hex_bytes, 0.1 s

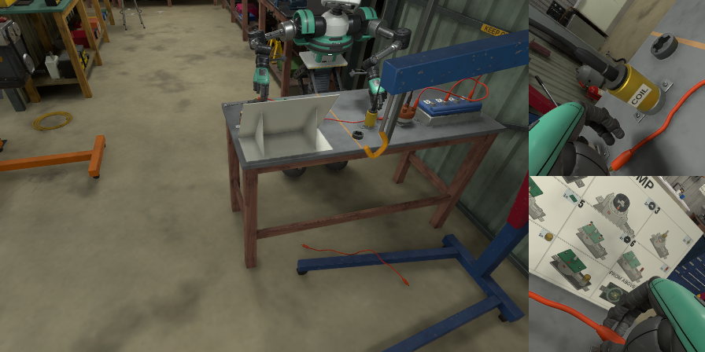R 14 716 1407, -6 100 -7, 5 -6 -100, 10, tips 15 30 125, 24 55 125, 6 55 125, -10 41 57, -22 41 51. L 603 792 1493, 22 97 -8, -12 11 99, 46, tips 15 -16 124, 24 -77 125, 6 -77 125, -10 -40 66, -22 -39 60. Base. Camera 1679, 2 66 76, 100 -3 0

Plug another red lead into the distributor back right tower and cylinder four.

7747DA7AB800800800FFF800800800800800800800800800800800800800800800800800800800800800859800800800800800800800800800800800800800800800800800800
